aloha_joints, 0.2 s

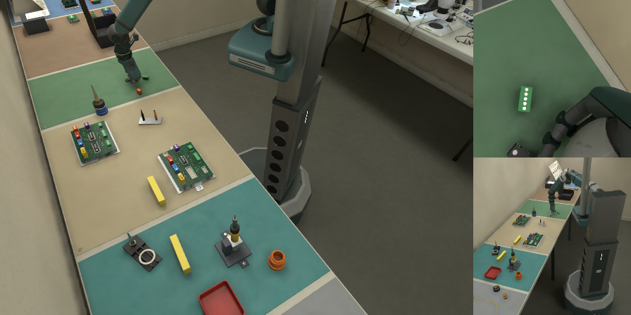R joints -30 66 72 42 -134, 598 274 16, 58 -17 -80, -77 22 -60, 19, tips 20 5 125, 20 38 112, 5 40 64. Torso joints 756. Base. Camera -426 1075 849, 33 -57 -75, -86 -51 1
[-0.529, 1.160, 1.252, 0.729, -2.331, 0.20, 0.020, 0.005, 0.125, 0.020, 0.038, 0.112, 0.005, 0.040, 0.064, 0.756, 0.000, 0.000, 0.000]

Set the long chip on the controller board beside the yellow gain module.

[-0.526, 1.192, 1.243, 0.706, -2.336, 0.20, 0.020, 0.005, 0.124, 0.020, 0.038, 0.112, 0.005, 0.041, 0.064, 0.756, 0.000, 0.000, 0.000]
